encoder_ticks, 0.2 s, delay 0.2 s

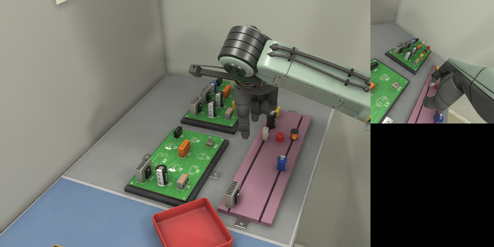R joints -8 0 107 -38 -106 83, 478 -69 90, 0 1 -100, 6 -100 -1, 31, tips 20 22 149, 20 91 150, 8 52 89, -14 49 80. Torso joints 729. Base. Camera 217 639 603, 43 -71 -56, -87 -48 -7
1958,2047,3267,1612,839,2996,31,20,22,149,20,91,150,8,52,89,-14,49,80,729,0,0,2048

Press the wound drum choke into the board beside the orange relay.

2088,1936,3377,1623,915,2894,31,20,22,149,19,91,150,7,52,89,-14,48,79,729,0,0,2048
